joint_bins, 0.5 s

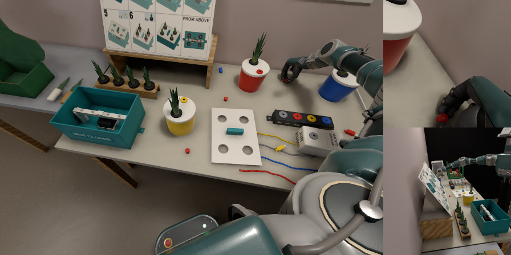R joints 74 76 -96 47 124 -39 -36, 518 -664 21, 0 0 -100, 99 -13 0, 11, tips 15 33 124, 24 58 125, 6 60 125, -10 40 65, -22 39 59. Torso joints 669. Base. Head -22 57. Camera 117 -32 557, 50 -20 -84, -37 -93 0

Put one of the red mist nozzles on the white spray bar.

174 153 140 175 59 90 184 0 128 131 127 127 126 128 128 126 128 128 128 126 128 129 126 128 128 128 128 128 128
